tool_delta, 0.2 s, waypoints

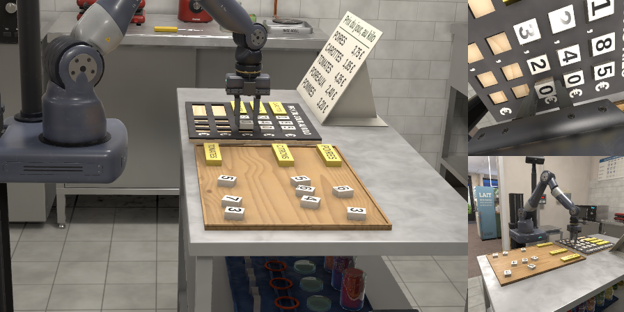R 54 548 1960, 1 100 1, 100 -1 9, 35. Base. Camera 594, 1 31 95, 100 -4 0

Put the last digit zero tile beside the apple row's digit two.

R498499505500500500491 B500500500
